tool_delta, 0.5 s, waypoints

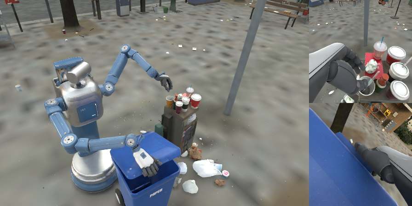R -22 1358 932, 4 100 -4, 75 -6 -65, 0, tips 92 136 113, 32 103 144, 7 107 152, -18 99 145, -44 88 125. L 177 1177 1757, 43 86 -29, -45 -7 -89, 29, tips 21 -41 176, 33 -92 178, 9 -92 178, -14 -57 94, -30 -55 85. Camera 2369, 1 61 79, 100 -2 0

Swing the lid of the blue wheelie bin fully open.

R512453378498503474500t500500500i500498498m500500499r500500500l500500500 L500500500500500500501t500500501i500500500m500500500r500500500l500500500
